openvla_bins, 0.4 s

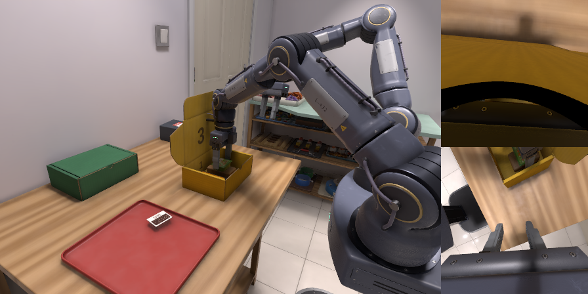R 180 -123 960, -17 97 15, -67 -23 71, 41. L 6 50 907, -4 92 38, 48 -31 82, 79. Base. Camera 1226, 4 -92 -38

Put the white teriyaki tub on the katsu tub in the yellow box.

128 128 128 128 128 128 94 120 100 82 129 112 122 149 128 128 128
